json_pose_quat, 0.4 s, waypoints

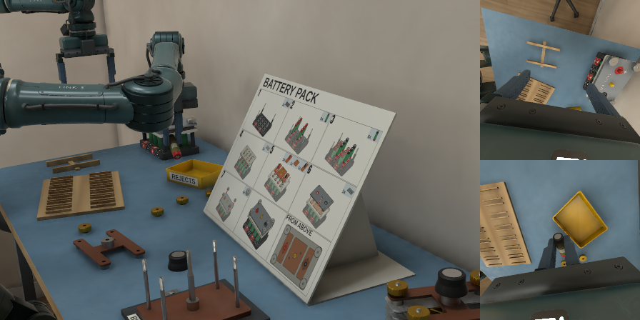R 489 -57 108, 0 9 -100, 99 -17 -2, 17. L 398 249 202, -1 -1 -100, 100 -2 -1, 110. Base. Camera -33 -1374 485, 44 85 -29, 88 -48 -5
{"right": {"position": [0.489, -0.057, 0.108], "rotation": [0.034, -0.763, -0.645, -0.029], "gripper": 0.017}, "left": {"position": [0.398, 0.249, 0.202], "rotation": [0.000, 0.713, 0.701, -0.004], "gripper": 0.110}, "base": [0.000, 0.000, 0.000]}

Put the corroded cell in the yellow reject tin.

{"right": {"position": [0.535, -0.046, 0.091], "rotation": [-0.118, -0.750, -0.635, 0.145], "gripper": 0.000}, "left": {"rotation": [0.001, 0.713, 0.701, -0.005]}}
